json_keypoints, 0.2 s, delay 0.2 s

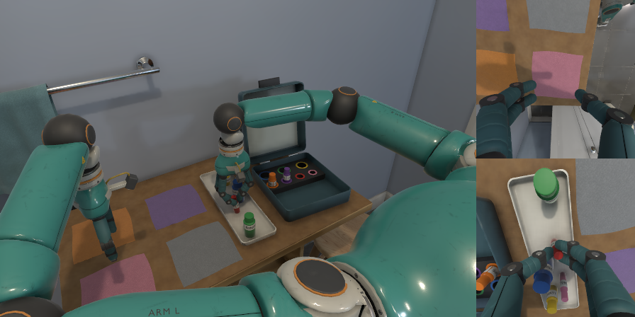R 511 96 60, 0 0 -100, 25 97 0, 2, tips 0 -10 145, 12 7 146, -12 10 147. L 472 419 140, 0 1 -100, -99 11 0, 59, tips 0 39 145, 12 -38 147, -12 -38 146. Camera -40 427 593, 71 -45 -54, -56 -83 -5
{"right": {"points": [511.0, 96.1, 179.7, 508.0, 85.0, 59.8, 513.6, 106.3, 59.7], "thumb": [0.0, -10.4, 144.7], "index": [11.5, 7.0, 146.2], "middle": [-11.5, 10.3, 146.6]}, "left": {"points": [472.3, 417.4, 260.1, 432.5, 422.9, 140.3, 511.4, 414.4, 140.0], "thumb": [0.0, 38.8, 145.2], "index": [11.5, -37.6, 146.6], "middle": [-11.5, -37.6, 146.3]}}

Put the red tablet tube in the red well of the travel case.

{"right": {"points": [510.9, 96.2, 218.2, 508.2, 86.1, 98.3, 513.3, 105.5, 98.2], "thumb": [0.0, 0.9, 139.2], "index": [11.5, -0.9, 142.5], "middle": [-11.5, -0.7, 141.6]}, "left": {"points": [472.3, 417.3, 260.2, 432.2, 422.8, 140.4, 511.5, 414.3, 140.1], "thumb": [0.0, 39.1, 145.2], "index": [11.5, -37.7, 146.7], "middle": [-11.5, -38.0, 146.3]}}
